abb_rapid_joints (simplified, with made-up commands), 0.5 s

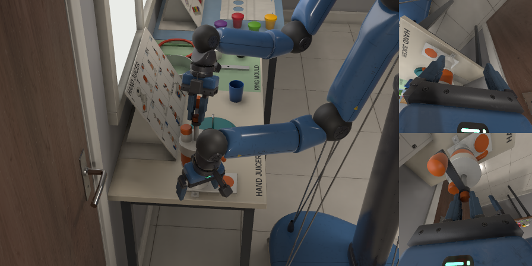R joints -29 24 86 13 -95 -40, 534 99 1042, 11 33 -94, -95 31 0, 21. L joints 19 13 85 20 -95 -80, 525 289 943, 15 -30 -94, 89 45 0, 92. Torso joints 829. Base. Camera 510 1350 1984, 1 -78 -63, -100 -2 1
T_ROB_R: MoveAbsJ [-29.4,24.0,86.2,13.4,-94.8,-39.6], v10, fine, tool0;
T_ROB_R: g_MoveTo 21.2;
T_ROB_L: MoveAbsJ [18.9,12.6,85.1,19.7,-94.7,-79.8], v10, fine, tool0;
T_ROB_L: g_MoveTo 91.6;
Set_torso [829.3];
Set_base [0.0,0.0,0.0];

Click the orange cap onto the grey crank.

T_ROB_R: MoveAbsJ [-29.5,24.1,86.1,13.2,-94.8,-39.6], v10, fine, tool0;
T_ROB_R: g_MoveTo 40.2;
